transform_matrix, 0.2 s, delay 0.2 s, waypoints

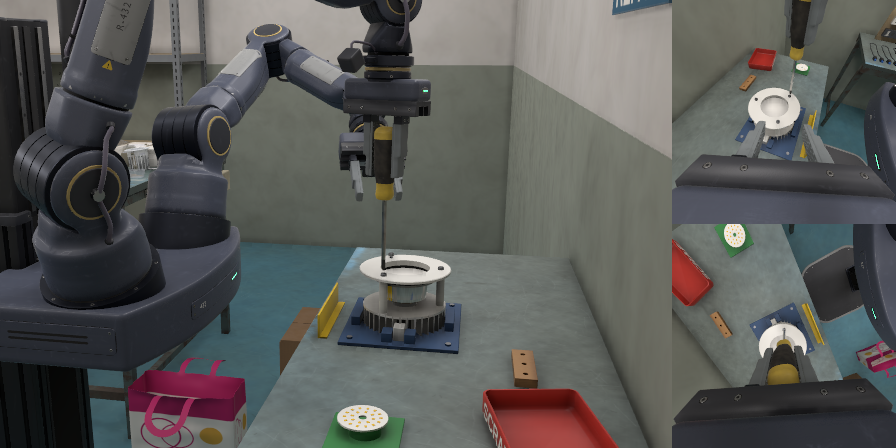R 431 -25 249, -1 -4 -100, -93 37 0, 29. L 404 130 183, 22 -79 -57, -96 -27 0, 52. Base. Camera 543 -1013 415, -17 95 -24, 98 18 0
right matrix: -0.367 -0.930 -0.013 0.431 -0.929 0.367 -0.038 -0.025 0.040 -0.002 -0.999 0.249; gripper: 0.029
left matrix: 0.152 -0.964 0.218 0.404 -0.550 -0.266 -0.792 0.130 0.821 0.001 -0.571 0.183; gripper: 0.052
base: 0.000 0.000 0.000

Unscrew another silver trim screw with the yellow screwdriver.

right matrix: -0.089 -0.996 -0.003 0.431 -0.995 0.089 -0.042 -0.024 0.042 -0.001 -0.999 0.239; gripper: 0.000
left matrix: 0.154 -0.963 0.221 0.404 -0.550 -0.269 -0.791 0.131 0.821 0.001 -0.571 0.184
base: 0.000 0.000 -0.001
